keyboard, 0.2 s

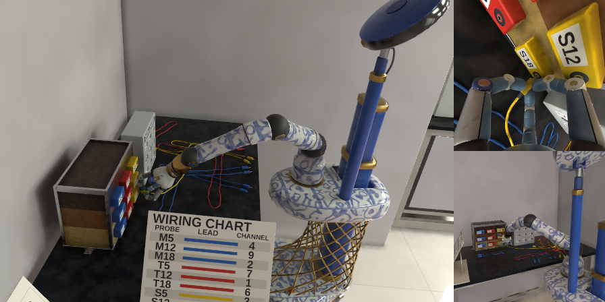R -250 939 1255, -70 71 5, -29 -35 89, 12, tips 0 -15 132, 11 7 131, -11 7 132. Base. Camera 990, 4 50 86, 100 -7 0

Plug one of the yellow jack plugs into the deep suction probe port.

> a1 r2 x12 index -1 -1 0
